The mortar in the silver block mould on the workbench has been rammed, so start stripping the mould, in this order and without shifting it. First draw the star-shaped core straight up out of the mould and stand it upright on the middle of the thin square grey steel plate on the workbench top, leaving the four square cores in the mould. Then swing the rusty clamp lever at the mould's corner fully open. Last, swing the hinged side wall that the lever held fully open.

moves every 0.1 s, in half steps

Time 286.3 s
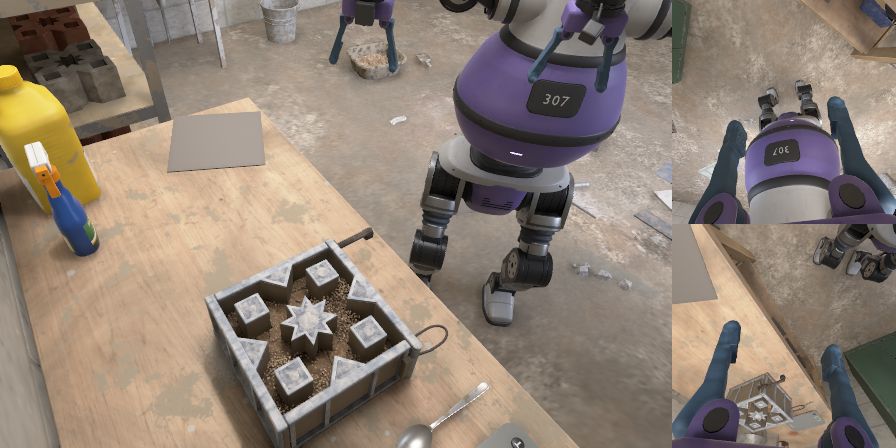C547 R518606458500600500598500480100e500555536 L605599433500600500402500520100e683561420

hold
R500502500498496503500
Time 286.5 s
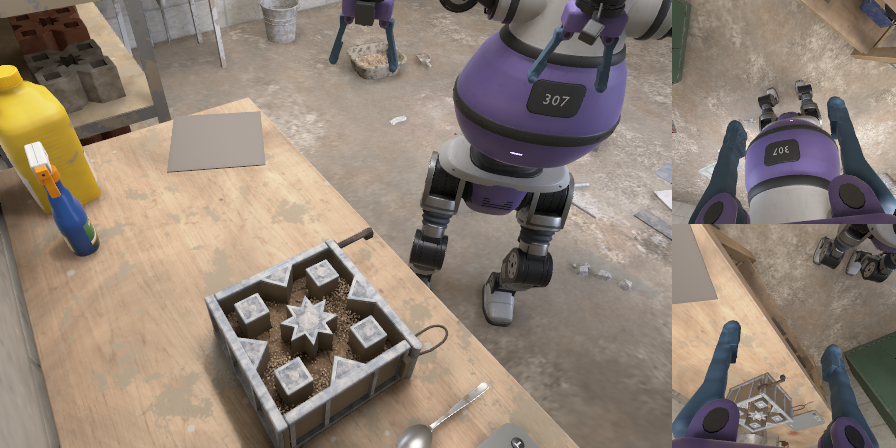C547 R518606458500600500598500480100e500555536 L605599433500600500402500520100e683561420

R498506499494488506500
R497510498489480510500
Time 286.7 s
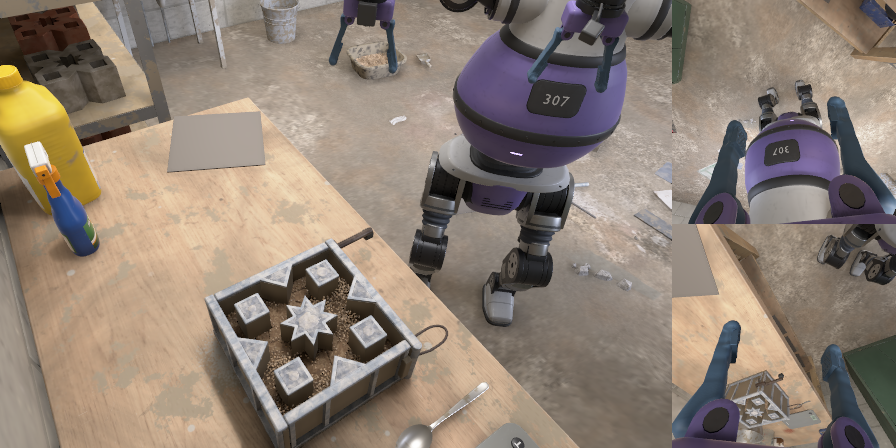C547 R518607458498600498599502484100e499556537 L606599433500600500402500520100e683561420

R494514498486472515500
R493514500485470516500
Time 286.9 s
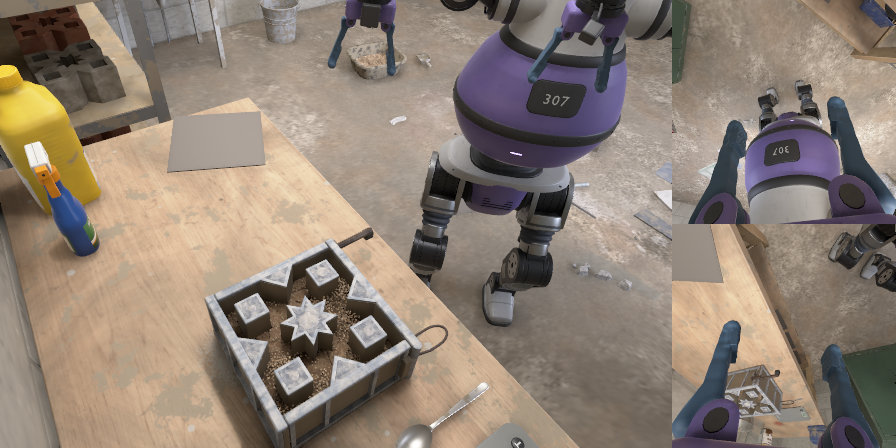C547 R517609458492599491600508497100e498560539 L605599433500600500402500520100e683561420

R491514499485470516500
R489514495487470517500
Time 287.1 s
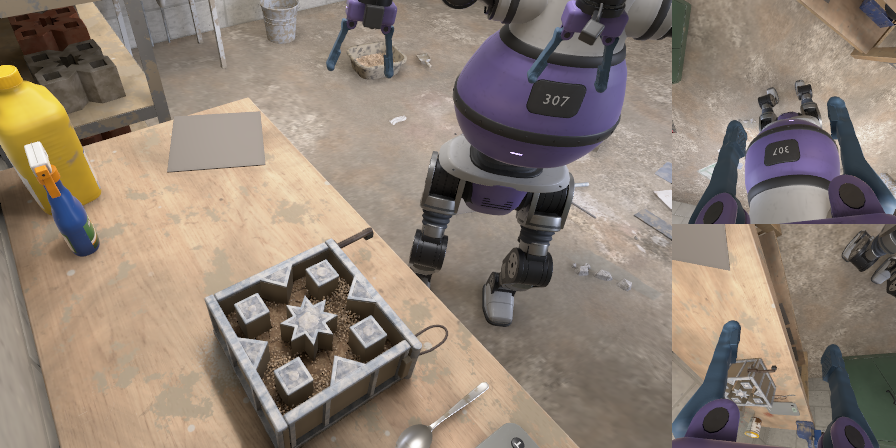C547 R516610458487598484599514508100e497565541 L605599433500600500402500520100e683561420

R485514493489470521500
R485514490489472521500
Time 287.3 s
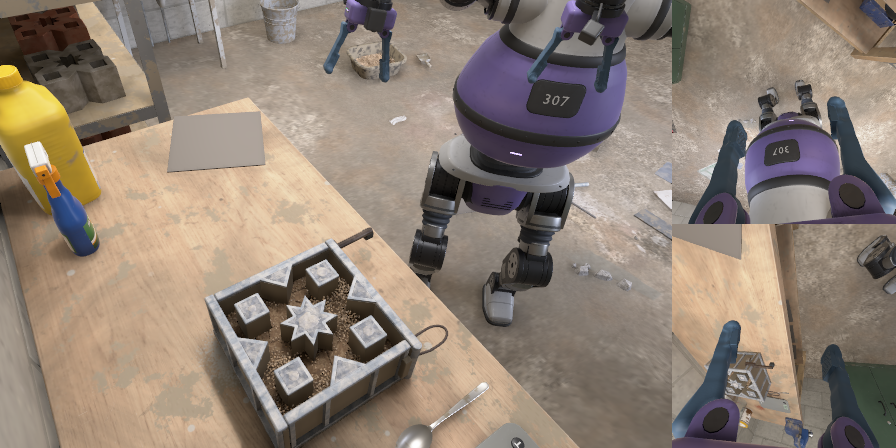C547 R514612457481596478596523518100e497568543 L605599433500600500402500520100e683561420

R484514485489472521500
R480512480490470522500
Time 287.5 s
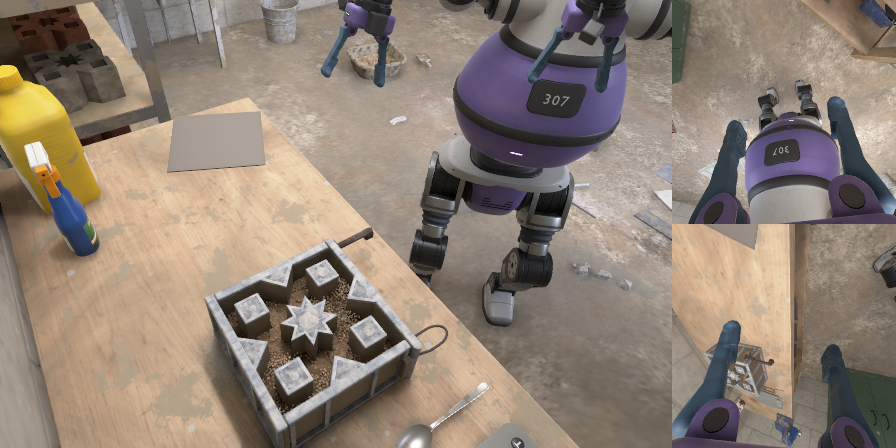C547 R512614455477593472591531527100e497568545 L606599433500600500402500520100e683561420

R477512473492472523500
R477514469492472523500
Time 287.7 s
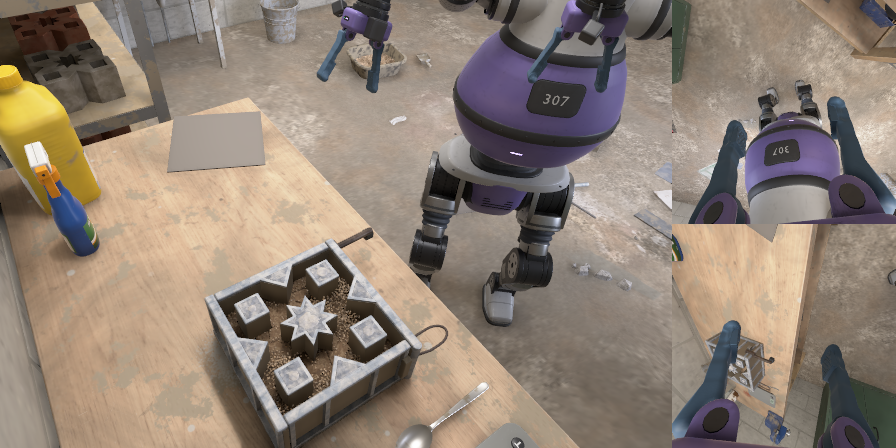C547 R510615452472590466584540536100e497568546 L605599433500600500402500520100e683561420

R476514463494472525500
R475510458494474525500
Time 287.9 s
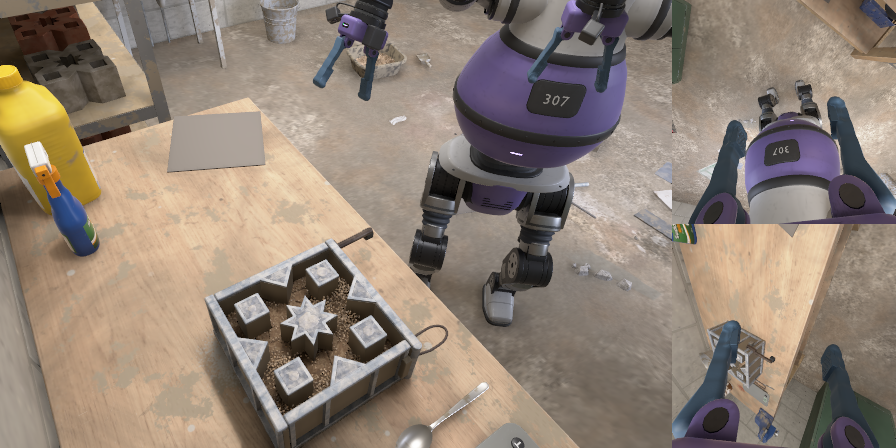C547 R507616448467586461576548544100e497569545 L606599433500600500402500520100e683561420

R475512451496474526500
R474512443496472526500
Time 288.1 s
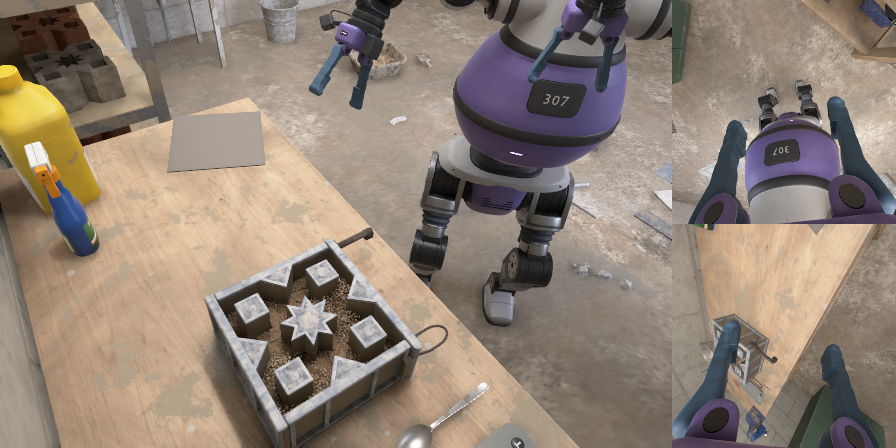C547 R504618442464582457566556550100e495572541 L606599433500600500402500520100e683561420

R475510439497472527500
R475510439497476527500
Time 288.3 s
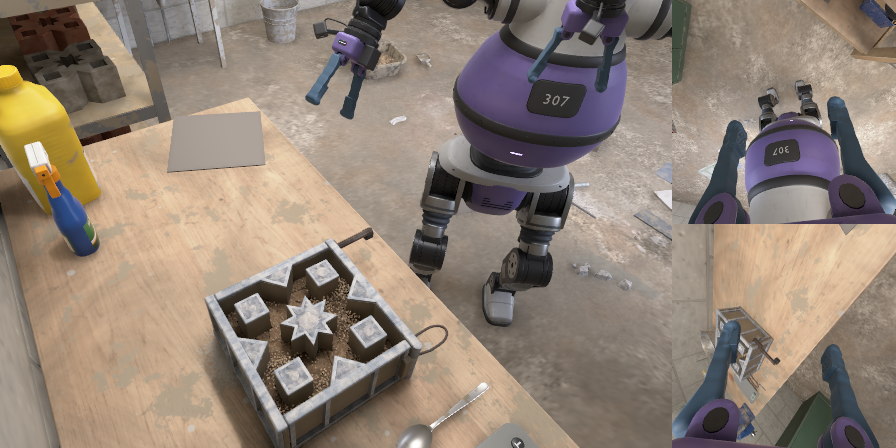C547 R502618437461579453557561555100e493580537 L606599433500600500402500520100e683561420

R477510440498478525500e492648438
R479510439500480526500e503620440
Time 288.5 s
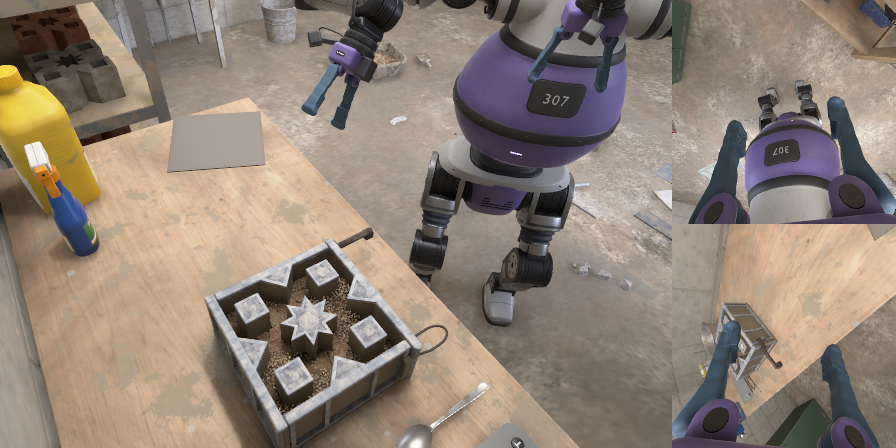C547 R499620429458574448544567560100e492597530 L605599433500600500402500520100e683561420

R484508433501478529500e509586442
R486508429502476530500
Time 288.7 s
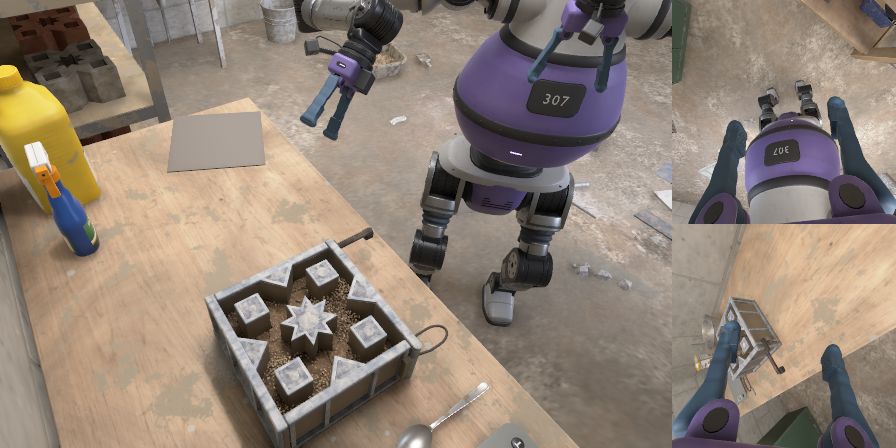C547 R497621421455570445531570564100e493606523 L606599433500600500402500520100e683561420

R487508428502478530500
R488508426502478530500
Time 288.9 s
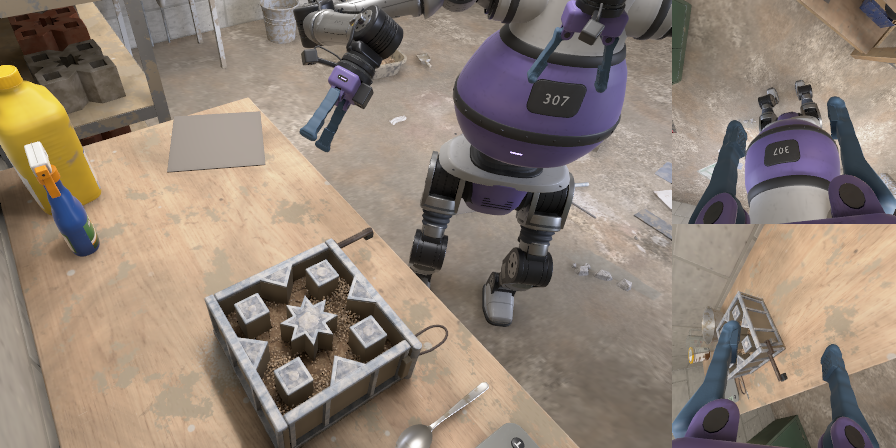C547 R495622413452566442517572567100e494612517 L605599433500600500402500520100e683561420

R491506425505476529500
R493506425507478530500
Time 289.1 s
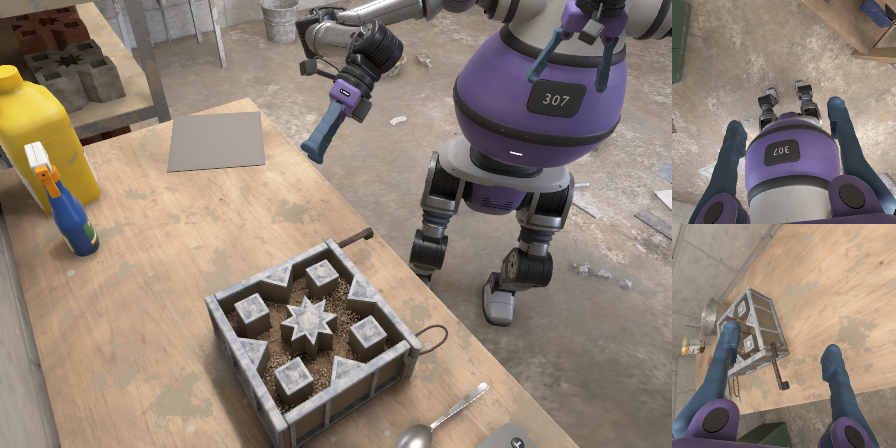C547 R494623405450562440503571570100e496615511 L605599433500600500402500520100e683561420

R496506424507478530500
R500506422508478531500
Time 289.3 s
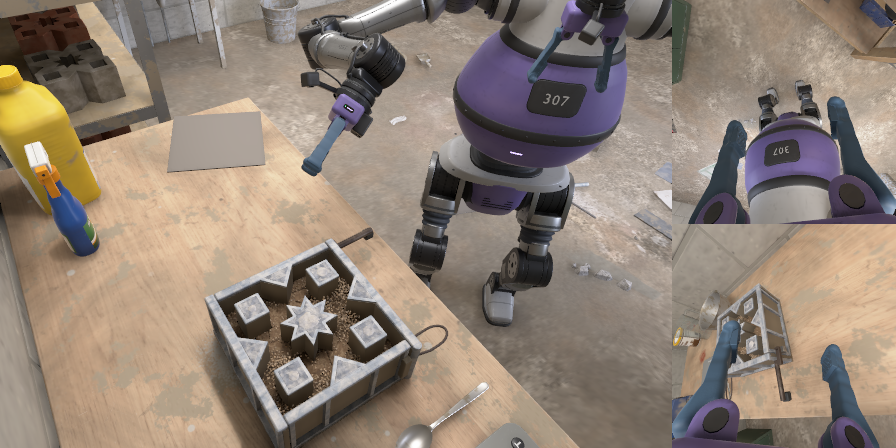C547 R494624397448558438489568572100e498618504 L605599433500600500402500520100e683561420

R500504422510480530500
R501502420512480529500
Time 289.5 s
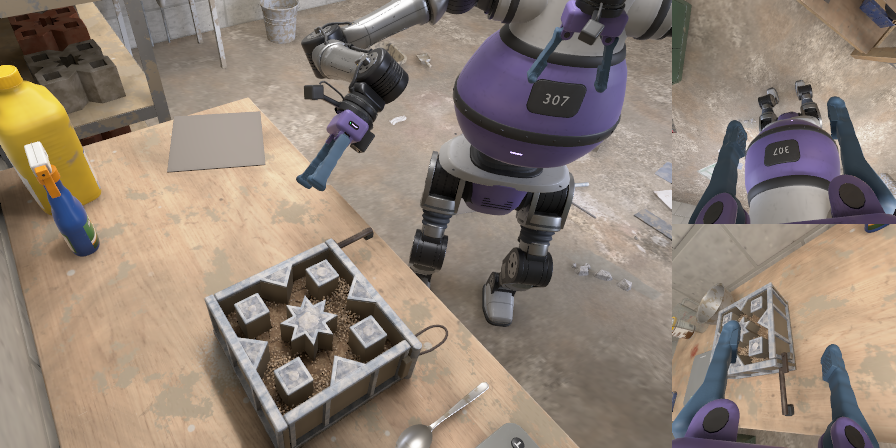C547 R494624388446555436477563574100e500619497 L605599433500600500402500520100e683561420

R504502419512478529500
R504502419512480529500
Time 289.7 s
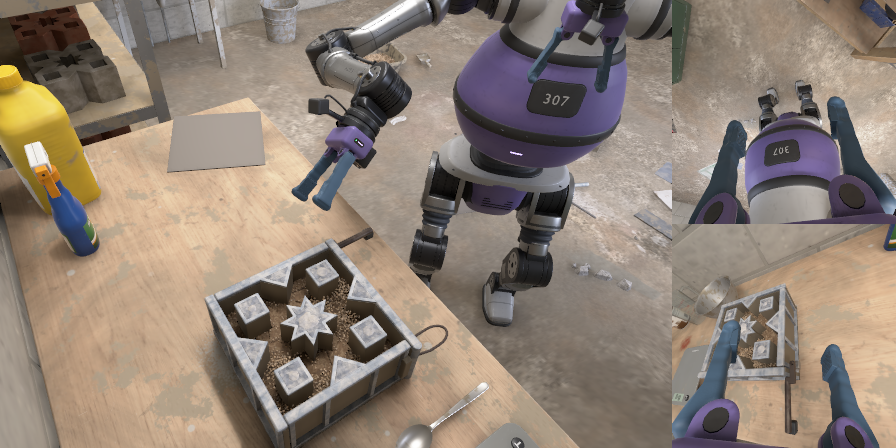C547 R494625381446553435467557575100e503619491 L605599433500600500402500520100e683561420

R504502419515480529500
R505500418516480527500
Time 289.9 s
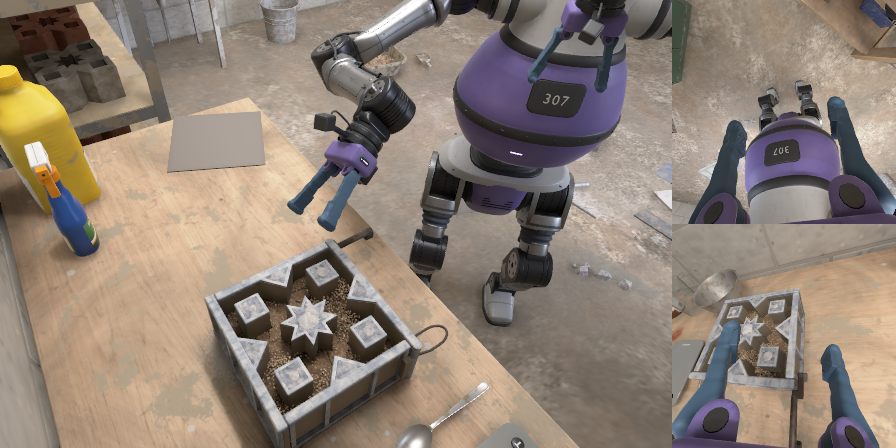C547 R495625370445551434453546575100e506619483 L605599433500600500402500520100e683561420

R504498419517480525500
R501498420519480526500
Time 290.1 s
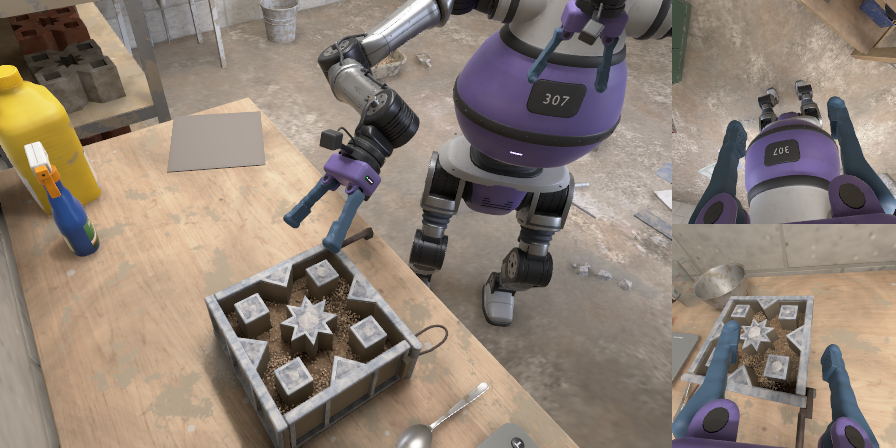C547 R495625361445551434443535574100e510617476 L605599433500600500402500520100e683561420

R499498419519480526500
R499498419520482525500
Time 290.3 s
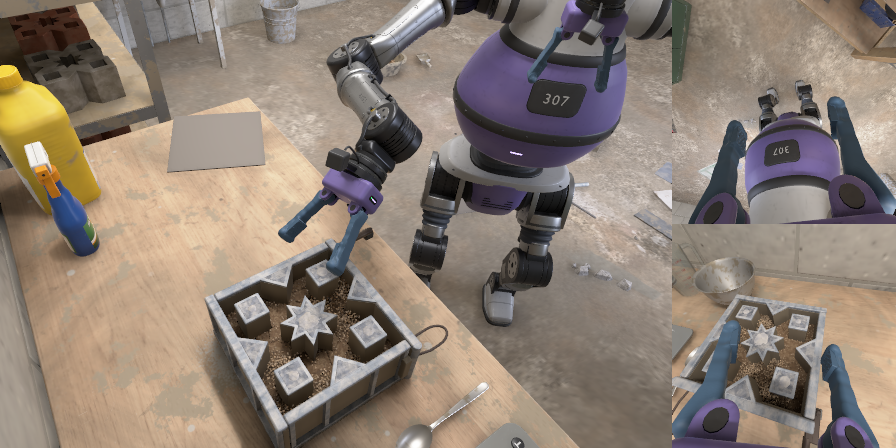C547 R495625352445550434435523572100e515614469 L605599433500600500402500520100e683561420

R497500420520482525500
R492506426518482523500
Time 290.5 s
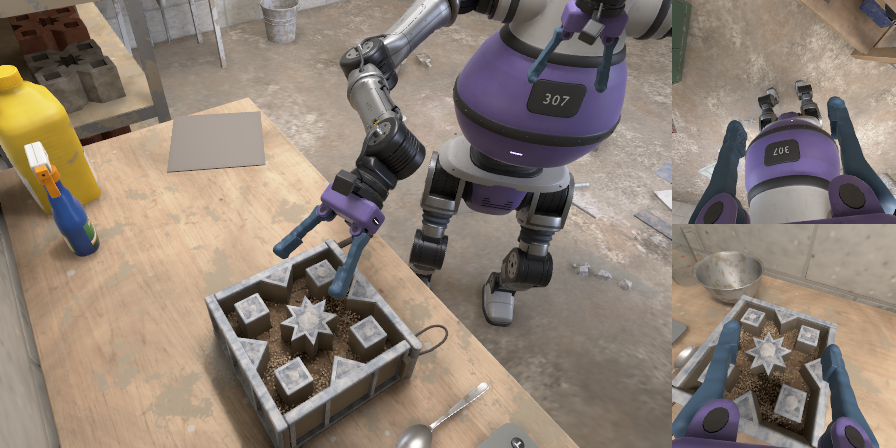C547 R494626343444551434429511569100e521610461 L606599433500600500402500520100e683561420

R490522437516484520500
R491532454510488514500
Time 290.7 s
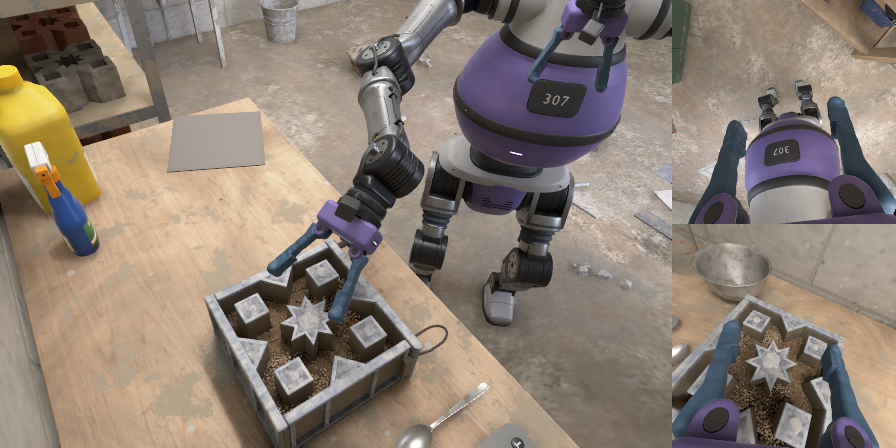C547 R494629337445551434424502565100e529606454 L605599433500600500402500520100e683561420

R494534475505494508500
R495528492
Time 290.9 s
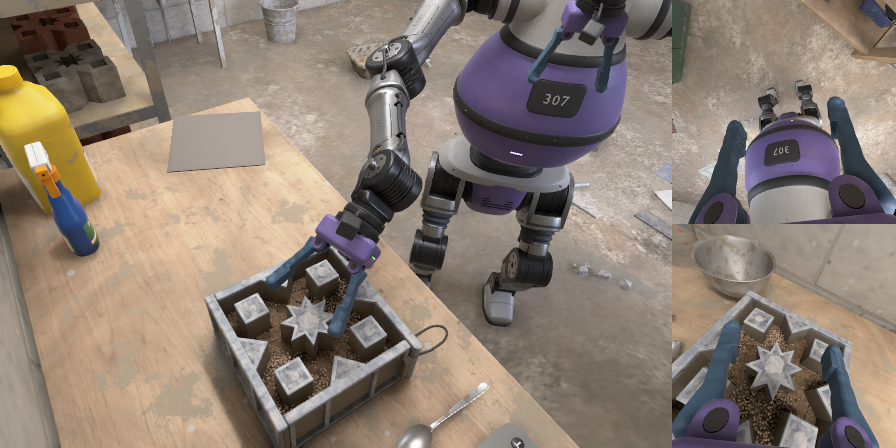C547 R493633335445551434423499564100e533606451 L606599433500600500402500520100e683561420

R497514501
hold
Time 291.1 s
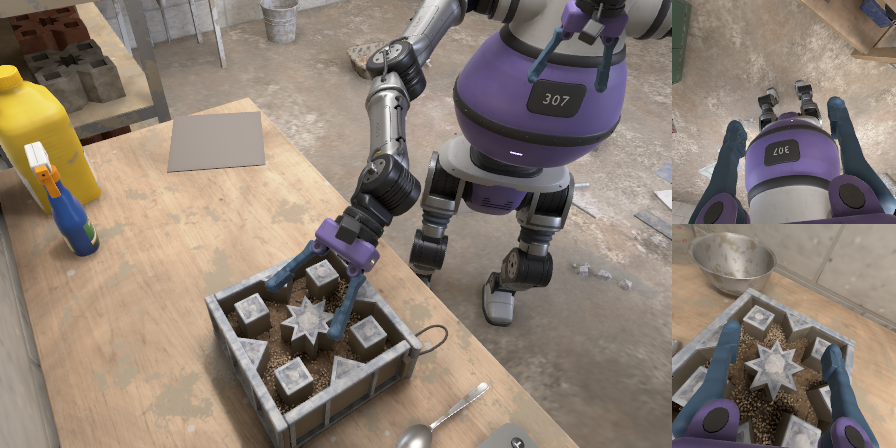C547 R493634335445550434423500564100e534606451 L605599433500600500402500520100e683561420

hold
hold
hold
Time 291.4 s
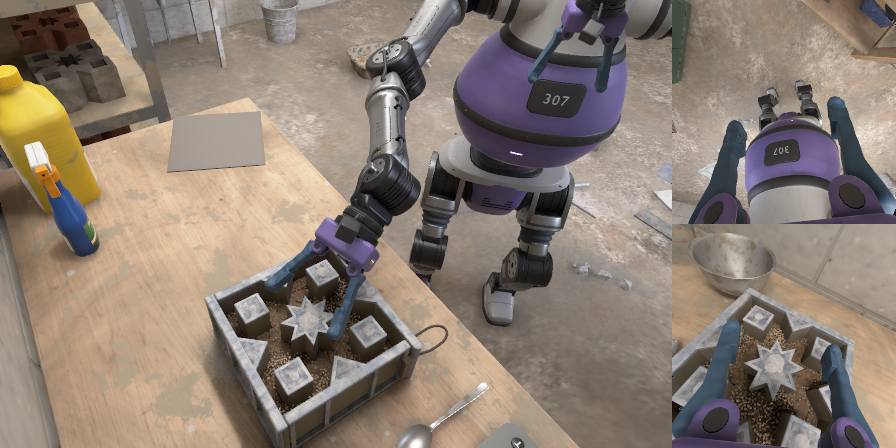C547 R493634335445550434423500564100e533606451 L606599433500600500402500520100e683561420

R503510499500498500495
R507522500
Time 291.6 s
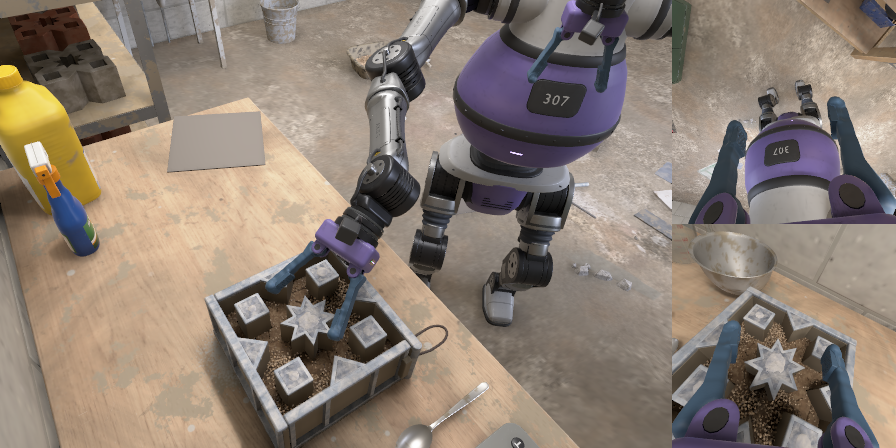C547 R493634335445550433423500564100e533607452 L606599433500600500402500520100e683561420

R504530500
R503532499
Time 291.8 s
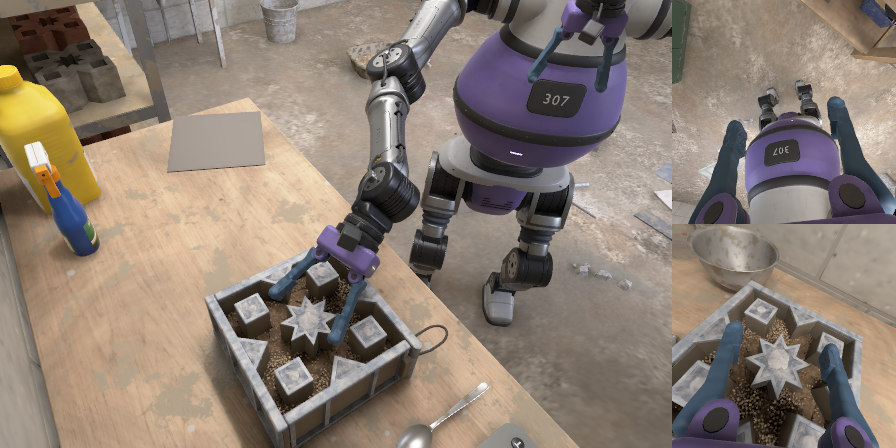C547 R494638335445550433423500563095e534608452 L605599433500600500402500520100e683561420

R502530501
R500524500
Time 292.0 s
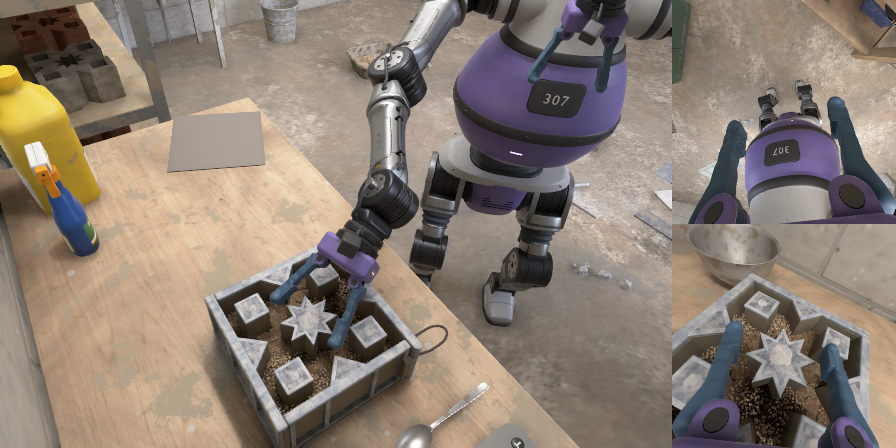C547 R494642335445550433423500564095e535609452 L605599433500600500402500520100e683561420

R500516500
R500510500
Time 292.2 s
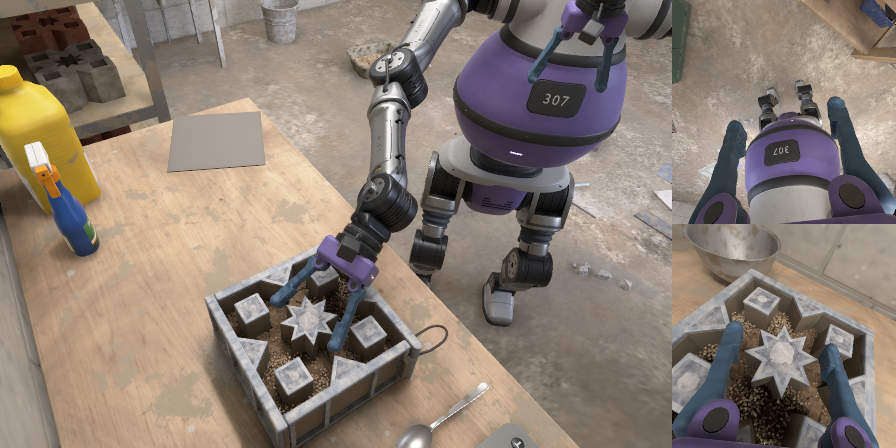C547 R494643335445550433423500564095e535610451 L605599433500600500402500520100e683561420

R500504500
hold
R500500500500500500460
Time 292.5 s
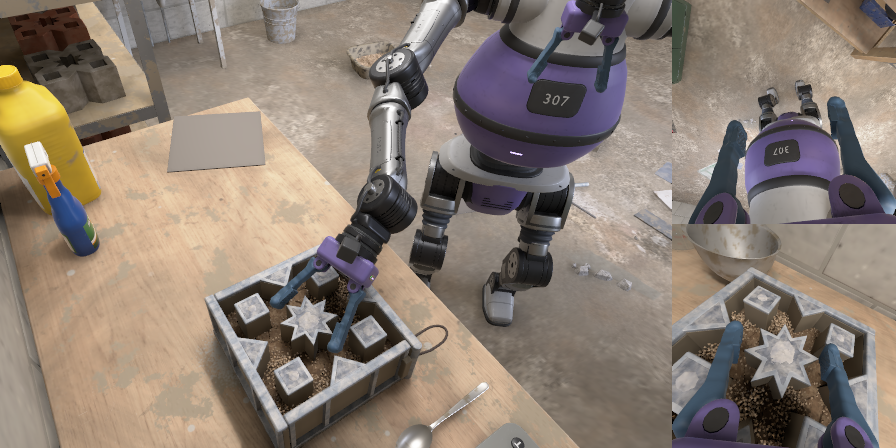C547 R494644335445550433423500563095e535610451 L605599433500600500402500520100e683561420

R500500500500500500460
R500500500500500500460
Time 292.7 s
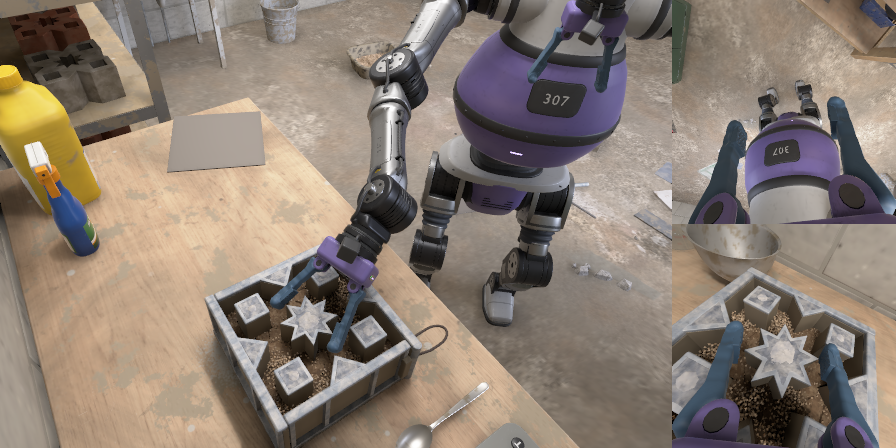C547 R494644335445550433423500563089e535610451 L605599433500600500402500520100e683561420

R500500500500500500460
R500498500500500500490
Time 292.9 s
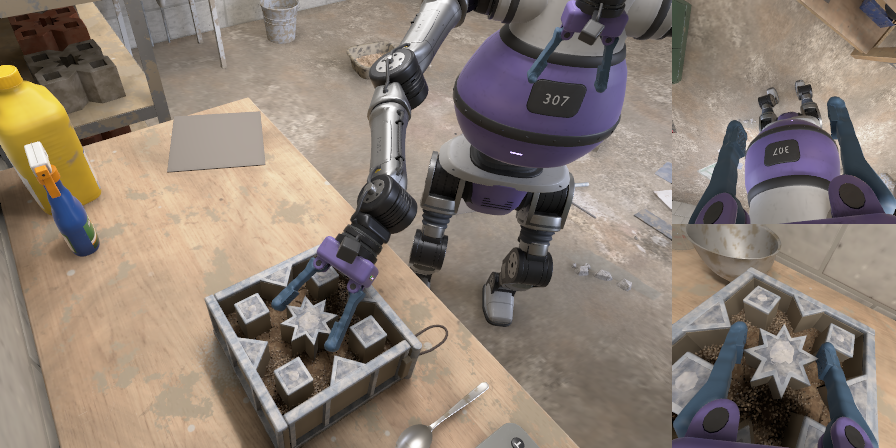C547 R494644335445550433423500564087e535610451 L605599433500600500402500520100e683561420

R500484500500500500490
R500468500500500500490
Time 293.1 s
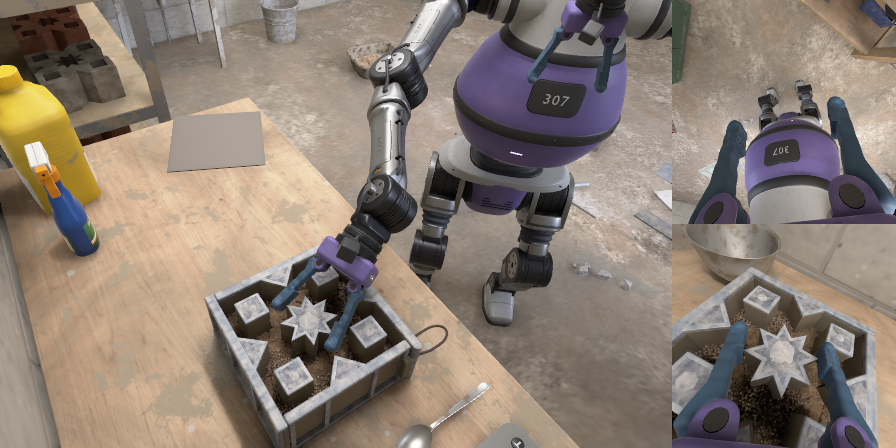C547 R494644335445551434423500564086e535610451 L605599433500600500402500520100e683561420

R501446498
R502436501497500501500
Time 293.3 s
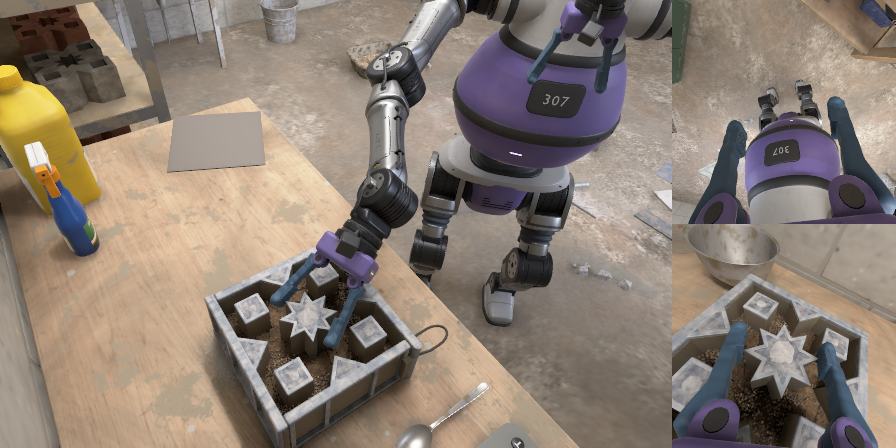C547 R494639335445551434423500564086e534608452 L605599433500600500402500520100e683561420

R503430502
R502428501
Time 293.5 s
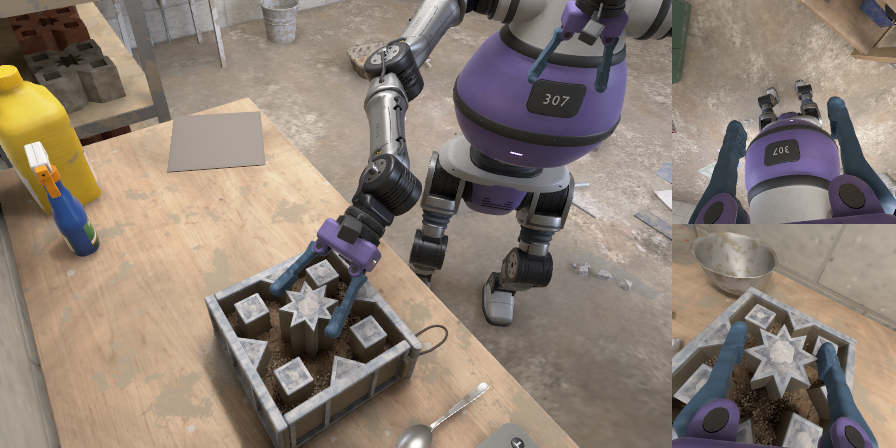C547 R494634335445550433423500564086e532606452 L605599433500600500402500520100e683561420

R502416501
R500414507
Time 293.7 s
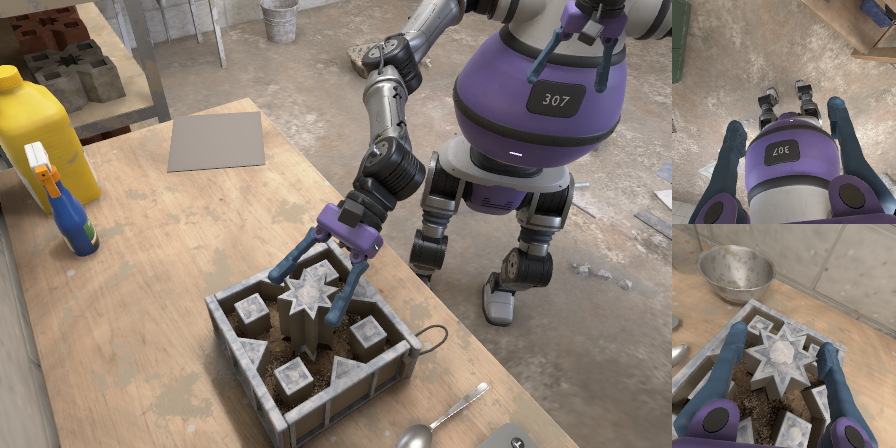C547 R494624335445550433423500564086e531603452 L605599433500600500402500520100e683561420

R491424530500504500500
R476444556500506500500
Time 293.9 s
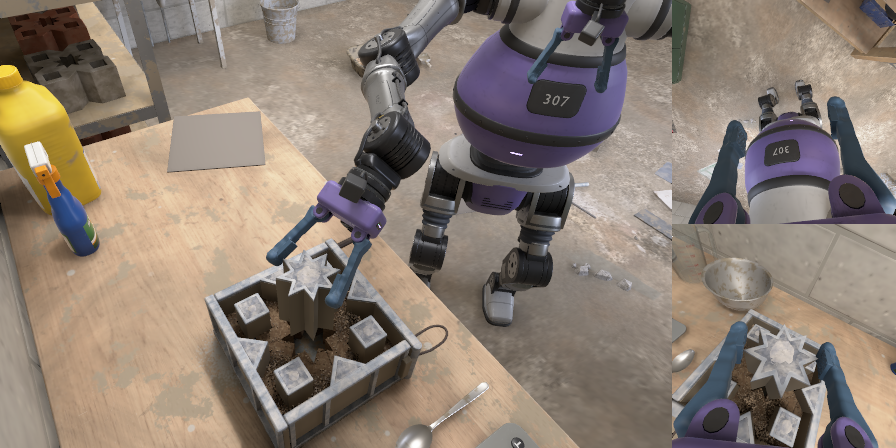C547 R494617336445550433423500564086e528601453 L605599433500600500402500520100e683561420

R463474576500508500500
R457494589500510500500
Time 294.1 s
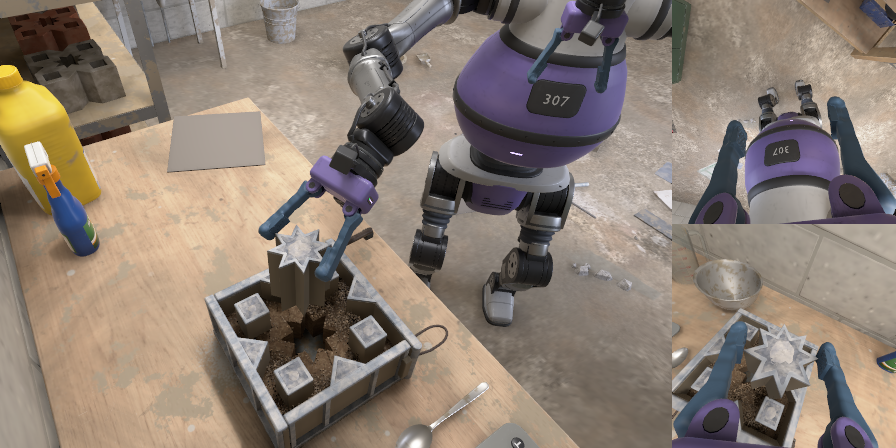C547 R489612346442550435425500567086e521603460 L605599433500600500402500520100e683561420

R459502595500510500500
R459502595500510500500
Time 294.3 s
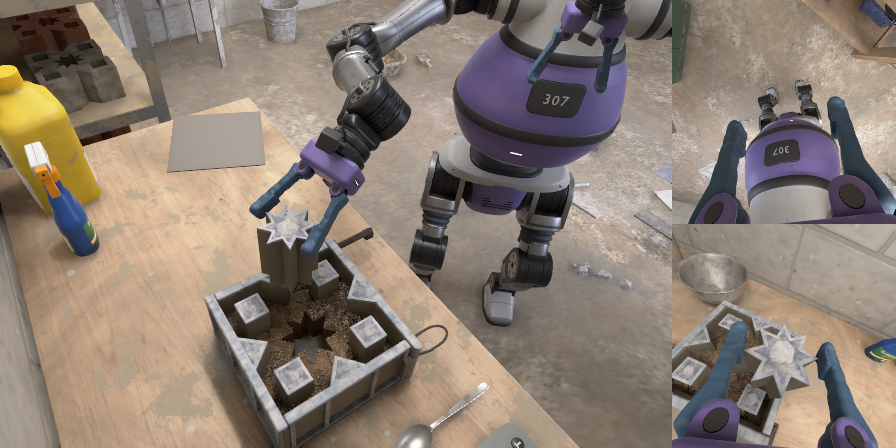C547 R485613356440550438428500569086e513605468 L605599433500600500402500520100e683561420

R459504595500510500500
R459504595500510500500
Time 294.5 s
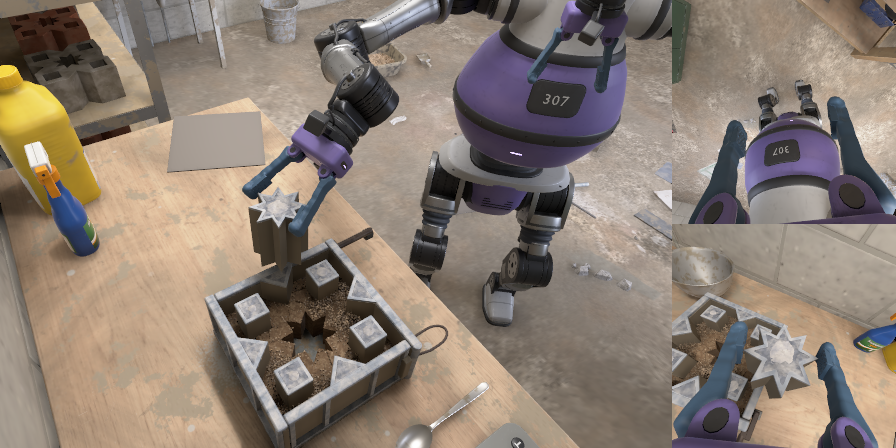C547 R482613363438550439430500571086e507607476 L605599433500600500402500520100e683561420

R459504595500512500500
R459506595500512500500
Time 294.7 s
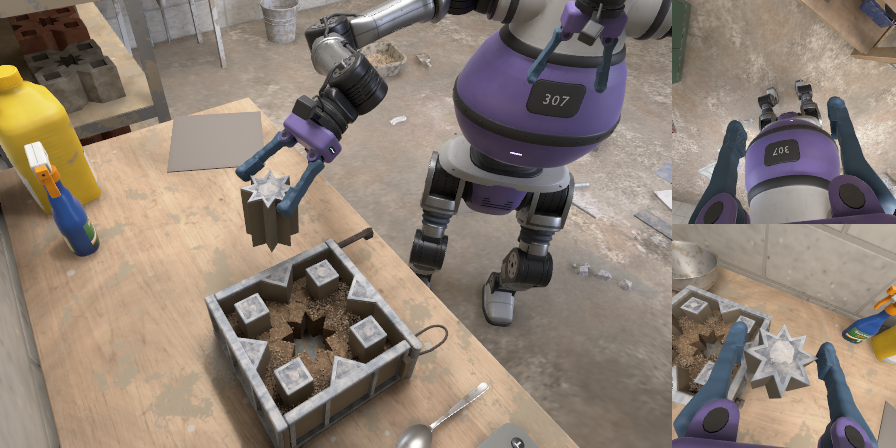C547 R476614376436550442433500574086e502608485 L605599433500600500402500520100e683561420

R457508594500510500500
R456510595500510500500
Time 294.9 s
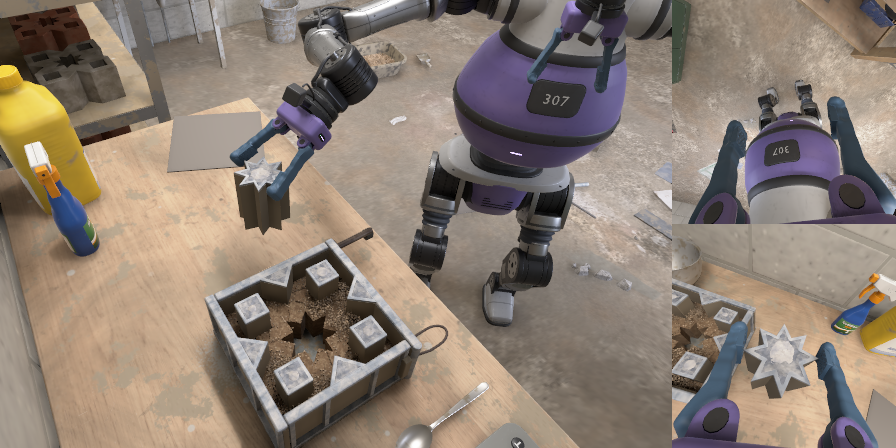C547 R472616386434550444436500577086e498607494 L605599433500600500402500520100e683561420

R459512595500512500500
R459512595500512500500
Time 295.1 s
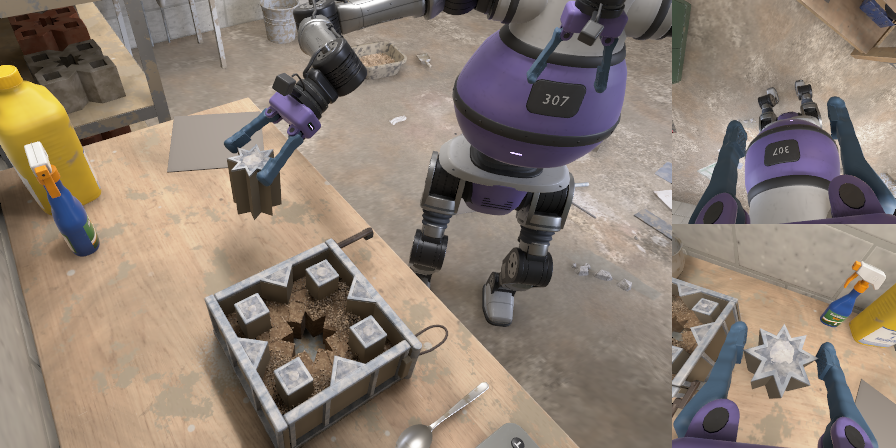C547 R467617396431550447439500579086e495606504 L605599433500600500402500520100e683561420

R459510595500510500500
R457512594500510500500
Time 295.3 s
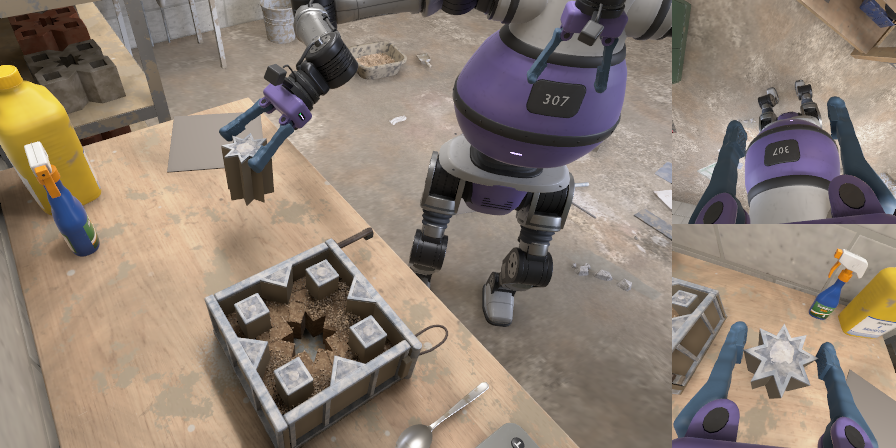C547 R464619404430550449441500581086e492602513 L605599433500600500402500520100e683561420

R457512594502512501500
R459512595502512501500
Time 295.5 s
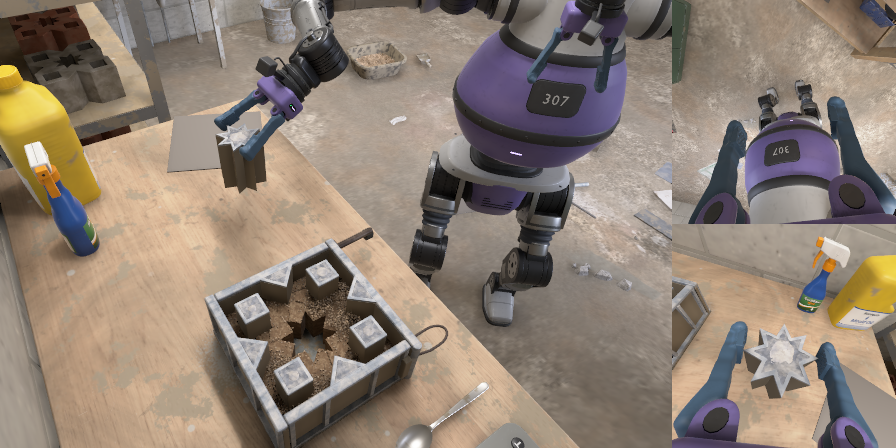C547 R458621417428550452445500584086e491598523 L605599433500600500402500520100e683561420

R459510595500510500500
R460510596501510498500
